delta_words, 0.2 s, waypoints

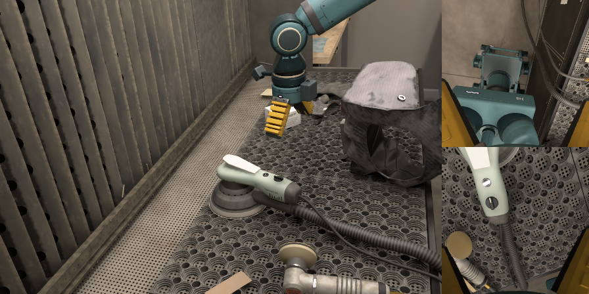R 105 421 841, 0 100 0, 62 0 78, 87. L 487 273 324, 0 100 0, -94 0 35, 87. Camera 659, -5 48 88, 99 11 0

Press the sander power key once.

done
